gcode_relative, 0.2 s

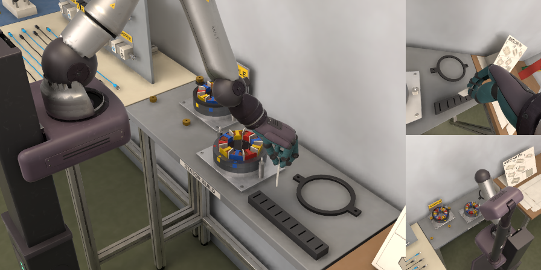R 440 -266 1018, 2 -3 -100, 75 -67 4, 0, tips 15 40 124, 24 54 125, 6 54 125, -10 43 56, -22 42 51. Base. Camera -268 -969 1806, 46 67 -58, 81 -58 -2

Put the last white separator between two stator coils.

G91 G1 X5.1 Y51.9 Z0.1 A0.1 B-0.4 C14.6 S0.0
